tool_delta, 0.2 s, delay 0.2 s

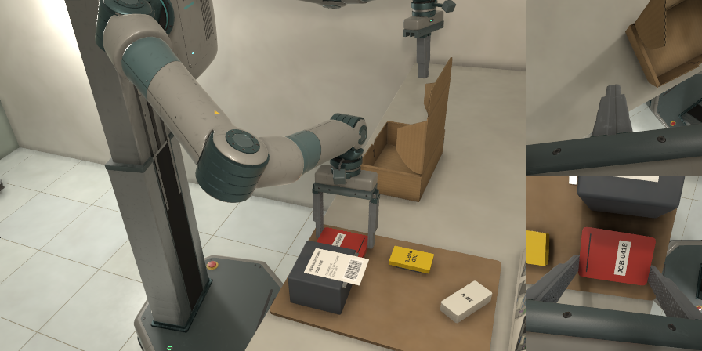R 109 809 931, -4 99 -14, -91 2 42, 112. L 400 649 1431, 2 99 -13, -74 -7 -67, 0. Base. Camera 843, -6 55 83, 100 10 0

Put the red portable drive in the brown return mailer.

R513498400500500498492 L500500500 B500500500
